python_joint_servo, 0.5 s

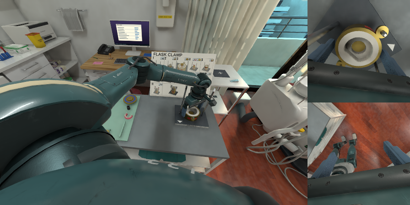R joints -14 134 41 95 -45 103 -148, 373 -303 476, 0 0 -100, 0 -100 0, 110. L joints 80 28 -99 69 -94 74 -69, 555 174 48, 0 -1 -100, -93 37 0, 107. Torso joints 495. Base. Head 42 45. Camera 89 55 545, 53 47 -71, 67 -74 0
right.servo_j([-0.246, 2.336, 0.718, 1.653, -0.782, 1.792, -2.587])
right.gripper.move(0.110)
left.servo_j([1.394, 0.483, -1.720, 1.202, -1.633, 1.296, -1.205])
left.gripper.move(0.107)
torso.move(0.495)
base.move(0.000, 0.000, 0.000)
head.move(0.735, 0.785)

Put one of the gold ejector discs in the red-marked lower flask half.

left.servo_j([1.496, 0.521, -1.682, 1.285, -1.588, 1.406, -1.176])
